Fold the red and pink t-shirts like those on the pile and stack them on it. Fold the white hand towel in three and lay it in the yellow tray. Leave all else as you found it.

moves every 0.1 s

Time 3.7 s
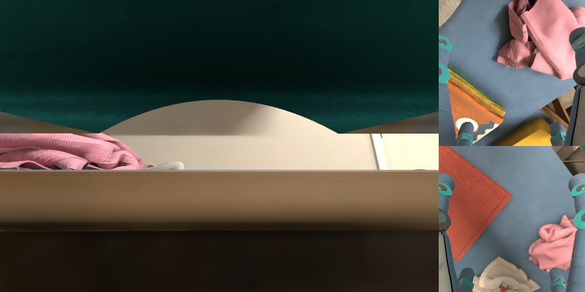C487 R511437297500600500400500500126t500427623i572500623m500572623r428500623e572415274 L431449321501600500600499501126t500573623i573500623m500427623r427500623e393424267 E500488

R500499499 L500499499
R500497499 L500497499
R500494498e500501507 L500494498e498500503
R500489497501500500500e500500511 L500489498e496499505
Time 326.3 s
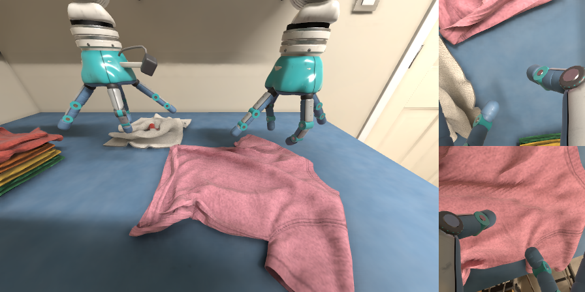C531 R529532313500600500531501405045t500471623i596500608m500529623r404500609e595458290 L450530322500600499551499414043t500528623i596500608m500472623r404500608e390458288 E503532

R487500478500494500500 L489502520501486500500
R483500477500494500500 L489503520501486500500
R481500477500494500500 L490503520500486500500
R478501477500494500500 L491505519500486500500
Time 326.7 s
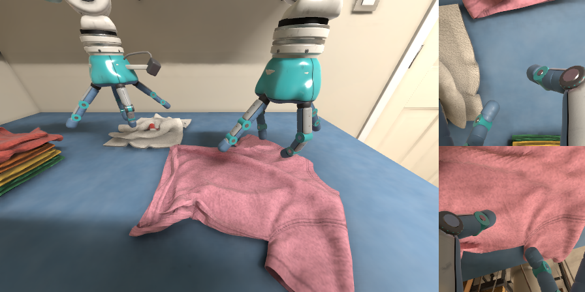C531 R523533304500600500539501408045t500471623i596500608m500529623r404500609e592459291 L445532331500600500568499426043t500528623i596500608m500472623r404500608e391460289 E503532

R476501477500493500500 L491506518500486500500
R474501476500493500500 L490507517500486500500
R473501476500494500500 L491508517501486500500
R472502475500494500500e472501505 L492511517501486501500
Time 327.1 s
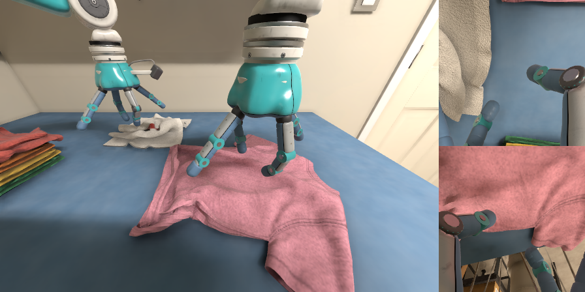C531 R512534294500600500548501412045t500471623i596500608m500529623r404500609e582460294 L441535339500600500582499442043t500528623i596500608m500472623r404500608e392463290 E503532

R474502476499494500500e471500503 L493511515500487501500
R484501485 L496506509500492500500e504505503
R495500494500499500500
R499497499
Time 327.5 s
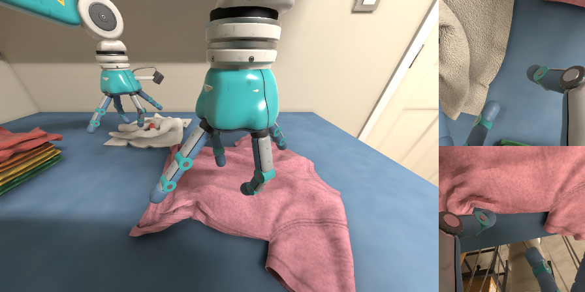C531 R505535287500600500553500415045t500471623i596500608m500529623r404500609e574458294 L439539344500600499588500453043t500528623i596500608m500472623r404500608e395465291 E503532

hold
L499499499
hold
hold
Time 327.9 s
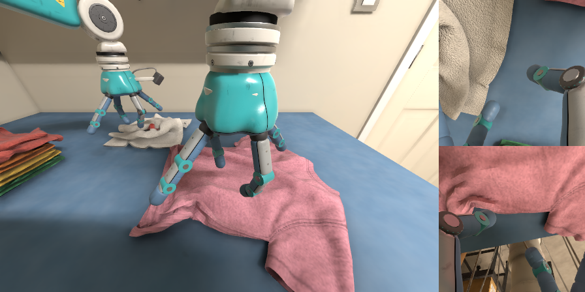C531 R505535287500600500553500415045t500471623i596500608m500529623r404500609e573459294 L439539344500600500588500453043t500528623i596500608m500472623r404500608e394465291 E503532

hold
hold
B500500499
B500500493
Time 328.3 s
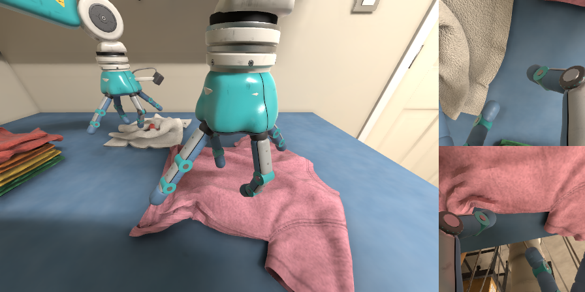C531 R505535287500600500553500415045t500471623i596500608m500529623r404500609e573459294 L439539344500600500588500453043t500528623i596500608m500472623r404500608e394465291 E503532

L499498499 B500500481
L500498499 B500500464
R501498499 L502498499 B500499451
L502499500 B500497442
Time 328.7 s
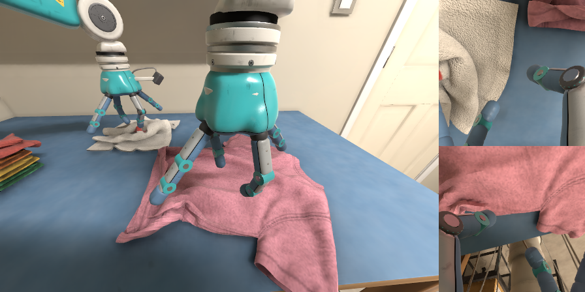C531 R505535287500600500553500415045t500471623i596500608m500529623r404500609e575459293 L439539344500600500588500453043t500528623i596500608m500472623r404500608e396465294 E503532

B500496434
R501499500 B500494428
L501499500 B500491428
B500488429
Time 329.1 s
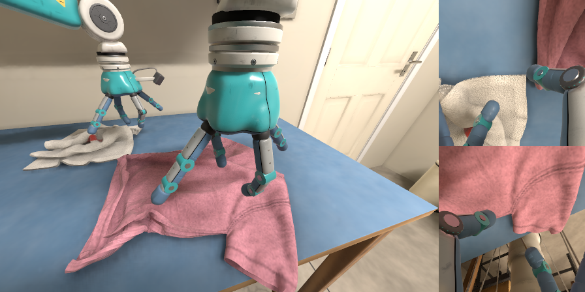C531 R505535287500600500553500415045t500471623i596500608m500529623r404500609e574459295 L439539344500600500588500453043t500528623i596500608m500472623r404500608e395465292 E503532

B501486431
B501483435
B502481446
B503478455
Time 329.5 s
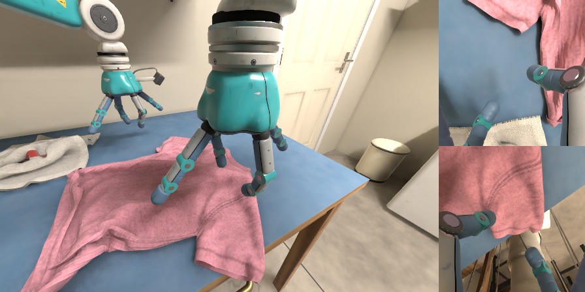C531 R505535287499600500553500415045t500471623i596500608m500529623r404500609e575459293 L439539344500600500588500453043t500528623i596500608m500472623r404500608e396465294 E503532

B504477470
L499499500 B503475488
R499499499
R498498497
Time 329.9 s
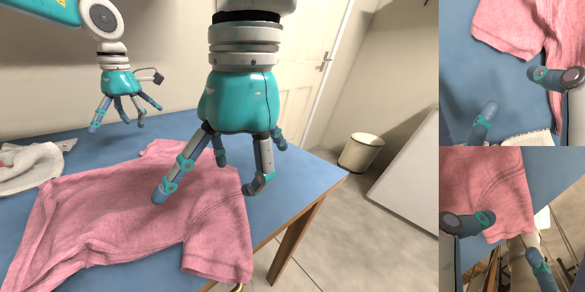C531 R505535287500600500553500415045t500471623i596500608m500529623r404500609e574459294 L439539344500600500588500453043t500528623i596500608m500472623r404500608e395465291 E503532

hold
L500499500
hold
hold
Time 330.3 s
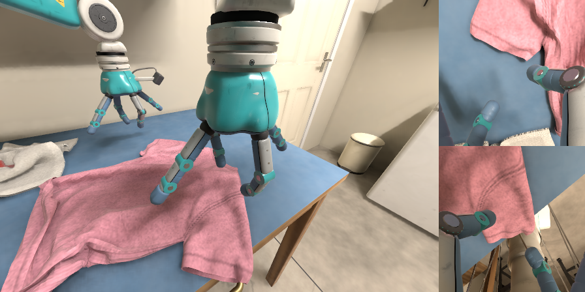C531 R505535287500600500553500415045t500471623i596500608m500529623r404500609e574459294 L439539344500600500588500453043t500528623i596500608m500472623r404500608e394465291 E503532

hold
hold
L502502501t500497500m500503500 B500500500
L505506502500499500500t500497499i499500501m500506498r501500501
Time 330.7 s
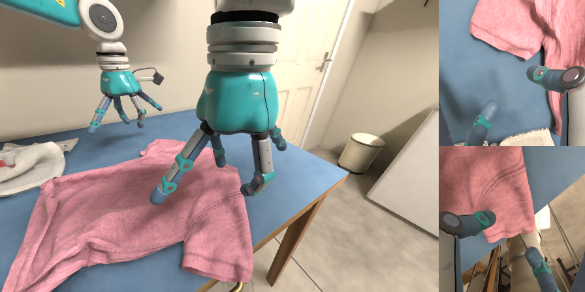C531 R505535287500600500553500415045t500471623i596500608m500529623r404500609e574459294 L439539344500600500588500453042t500528623i596500608m500473623r404500608e395465291 E503532

L508509503t500489496i497500503m500517493r504500503
L507512505500499500500t500498499i499500500m500504498r501500500
L507517506500498500500t500493498i499500501m500510497r503500502
L507519505t500504503i502500498m500492504r497500498
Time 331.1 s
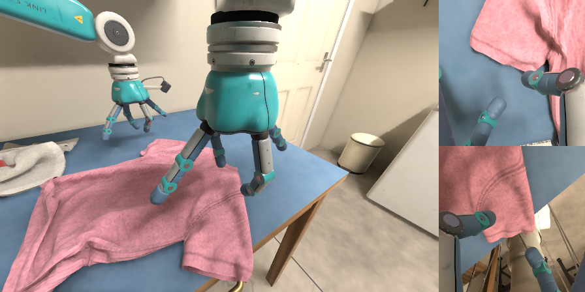C531 R505535287500600500553500415045t500471623i596500608m500529623r404500609e574459294 L442545346500600499589500455025t500521621i594500611m500483620r406500610e399469294 E503532

L507520503501498500500r498500499
L505520501r498500498
L502519501t500502500m500496501
L501516500
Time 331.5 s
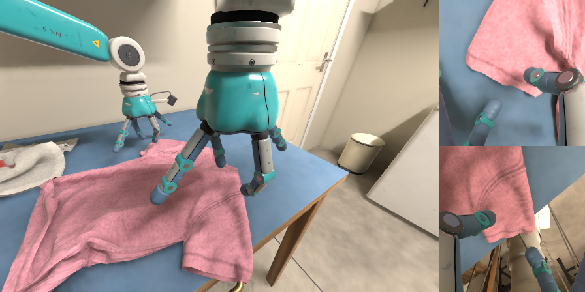C531 R505535287500600500553500415045t500471623i596500608m500529623r404500609e574459294 L444555348500600500590500456035t500524623i595500610m500476623r405500610e402475295 E503532

L501512499
L500509499r498500498
L500505499r498500498
Lr498500498
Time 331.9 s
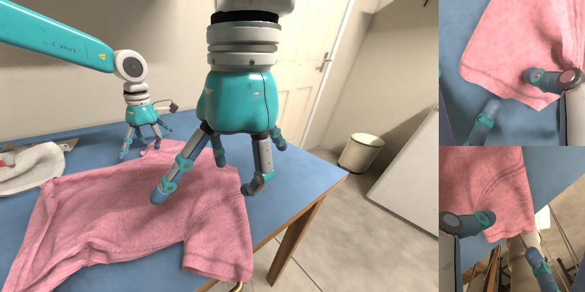C531 R505535287500600500553500415045t500471623i596500608m500529623r404500609e574459294 L444559348500600500590500456036t500525623i595500610m500475623r407500612e404478295 E503532

Lr498500498
Lr498500498
Lr498500498
Lr498500498
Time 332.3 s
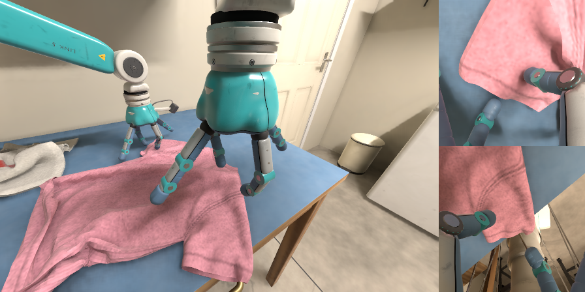C531 R505535287500600500553500415045t500471623i596500608m500529623r404500609e574459294 L444559348500600500590500456036t500525623i595500610m500475623r409500613e404478295 E503532

hold
L501498500
Lr496500497
hold
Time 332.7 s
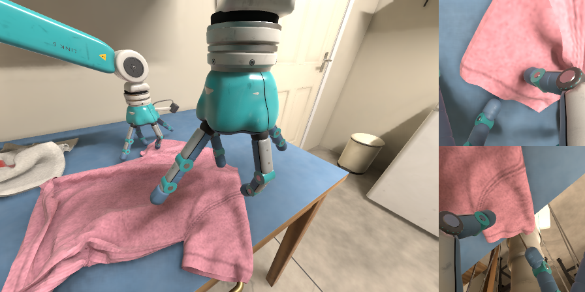C531 R505535287500600500553500415045t500471623i596500608m500529623r404500609e574459294 L444559348500600500590500456036t500525623i595500610m500475623r410500614e404478295 E503532

hold
Lr497500497
L500499499r497500497
L500501499r497500497
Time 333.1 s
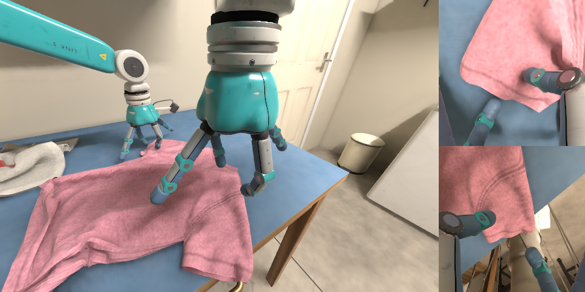C531 R505535287500600500553500415045t500471623i596500608m500529623r404500609e574459294 L444559348500600500590500456036t500525623i595500610m500475623r407500612e404478295 E503532

L500502499
L500502499r497500497
L500501499r497500497
L499501499
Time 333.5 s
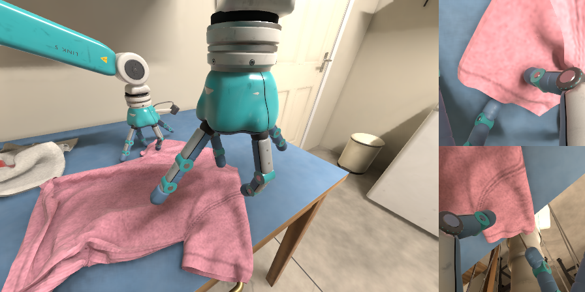C531 R505535287500600500553500415045t500471623i596500608m500529623r404500609e574459294 L444560348500600500590500456036t500525623i595500610m500475623r408500612e404479295 E503532

L499501499
L499502499r494500495
Lt500500501
Lr497500497
